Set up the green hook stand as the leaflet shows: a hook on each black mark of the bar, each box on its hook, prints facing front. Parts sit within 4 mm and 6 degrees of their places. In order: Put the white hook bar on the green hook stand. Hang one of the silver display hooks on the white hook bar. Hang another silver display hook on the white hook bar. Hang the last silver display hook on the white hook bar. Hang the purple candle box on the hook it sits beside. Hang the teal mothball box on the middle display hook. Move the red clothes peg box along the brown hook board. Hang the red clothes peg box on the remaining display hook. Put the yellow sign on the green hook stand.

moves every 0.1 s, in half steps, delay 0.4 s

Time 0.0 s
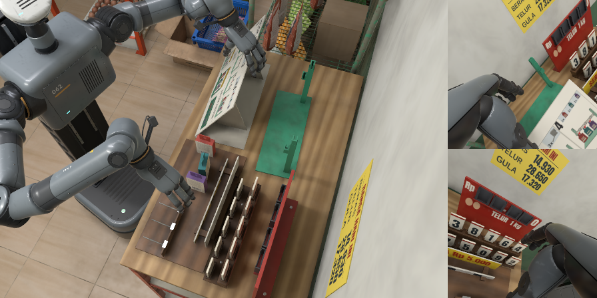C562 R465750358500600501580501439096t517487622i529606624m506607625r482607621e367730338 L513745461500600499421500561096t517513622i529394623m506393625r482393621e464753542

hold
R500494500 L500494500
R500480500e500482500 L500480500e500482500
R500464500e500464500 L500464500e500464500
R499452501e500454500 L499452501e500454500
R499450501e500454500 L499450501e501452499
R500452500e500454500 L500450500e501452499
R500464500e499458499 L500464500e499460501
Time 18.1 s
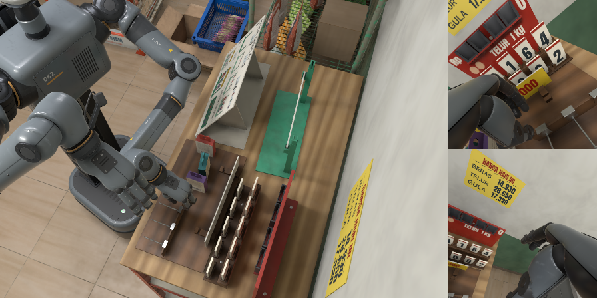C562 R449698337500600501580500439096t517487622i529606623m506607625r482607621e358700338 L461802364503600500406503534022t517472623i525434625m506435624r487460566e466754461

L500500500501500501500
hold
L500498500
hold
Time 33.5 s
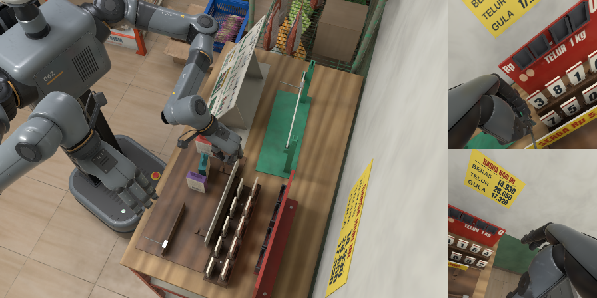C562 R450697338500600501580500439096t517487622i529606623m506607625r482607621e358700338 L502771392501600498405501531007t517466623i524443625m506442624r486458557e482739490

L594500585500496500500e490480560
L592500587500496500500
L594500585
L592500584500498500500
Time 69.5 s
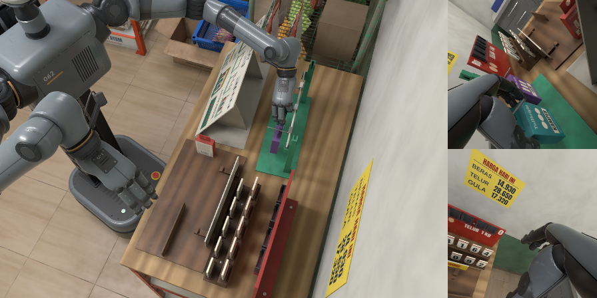C562 R450697338500600501580500439096t517487622i529606623m506607625r482607621e358700338 L550792446524597494530499595065t517494624i527412625m506412625r486457556e476740522

Lr500500503
hold
Lr500500501
hold
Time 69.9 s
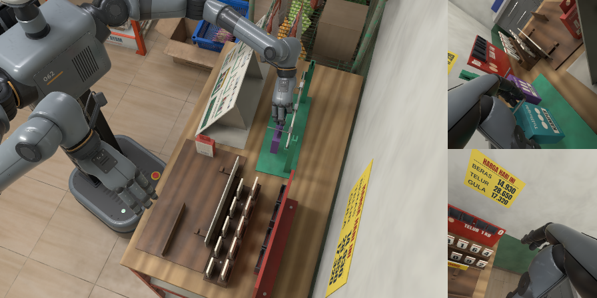C562 R450697338500600501580500439096t517487622i529606623m506607625r482607621e358700338 L550792446524597494530499595073t516498624i528409625m506409625r487460564e476740522

hold
L496476501
L493450501499498501500t500502500i500497500m500497500
L484428501499492501500e496464528
L476418497500484500500e491456538
L462410491500472500500e485450546
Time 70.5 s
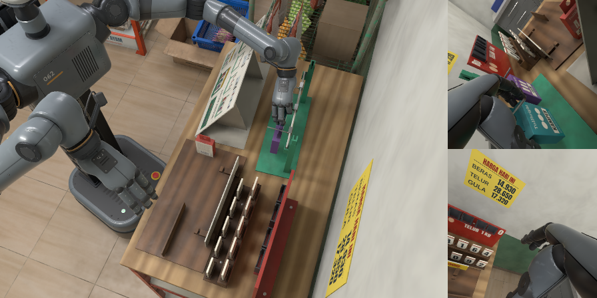C562 R450698338500600501580500439096t517487622i529606623m506607625r482607621e358700338 L550792446524597494530499595073t516498624i528409625m506409625r487460567e476739523

L450408483500462500500e478440553
L437412479500456500500e475436550
L428422474500454500500
L418436469499452501500
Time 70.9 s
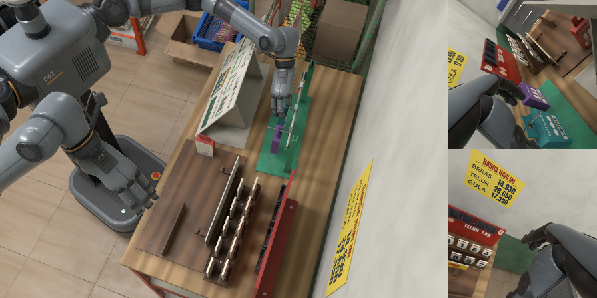C562 R450698338500600501580501439096t517487622i529606623m506607625r482607621e358700338 L547779446524597495524499597078t516500624i528406625m506406625r487460567e475733528

L410452466499450501500
L403474464499448501500
L400490461500446500500
L400508461500446500500
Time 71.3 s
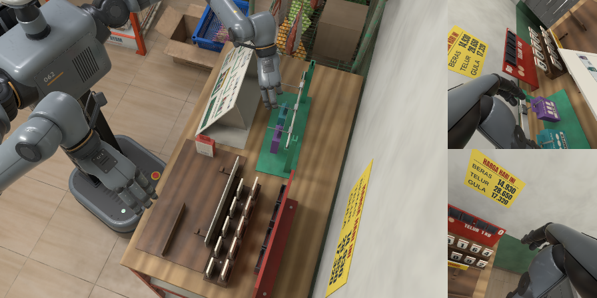C562 R450697338500600501580500439096t517487622i529606623m506607625r482607621e359700338 L534760443525597503492499600078t516500624i528406625m506406625r487460567e470720538

L403526461499448501500
L411548465499448501500
L421566469500448500500
L433580474501452499500
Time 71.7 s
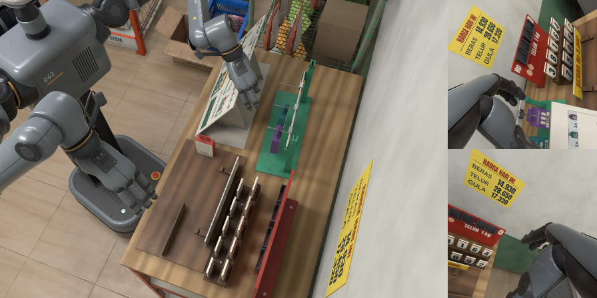C562 R449697338500600501580500439096t517487622i529606623m506607625r482607621e359700338 L510753434523597513451500587078t516500624i528406625m506406625r487460567e470717537

L444590478501456499500
L450592481500460500500
L455588484500464500500
L472574490500476500500
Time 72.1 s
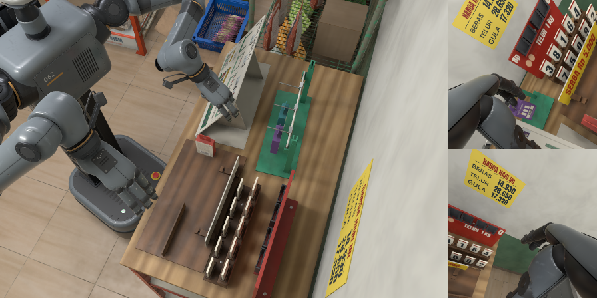C562 R450697338500600500580500439096t517487622i529606623m506607625r482607621e359700338 L494762428517597519425501566078t516500624i528406625m506406625r487460567e476728527

L489554497500488500500
L497528500
hold
L500500500500500500500
